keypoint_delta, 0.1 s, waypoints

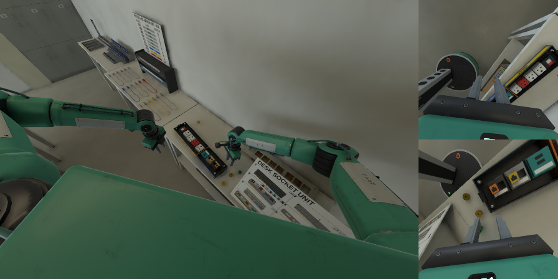R 120 762 368, -8 97 -23, -33 19 92, 37. L -253 623 376, 1 100 0, 37 0 93, 29. Base. Head 14 55. Camera 857, 0 82 57, 100 0 0

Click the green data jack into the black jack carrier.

R520503499506498496484497485 L502500499497500503497501503 B500499501 E498499
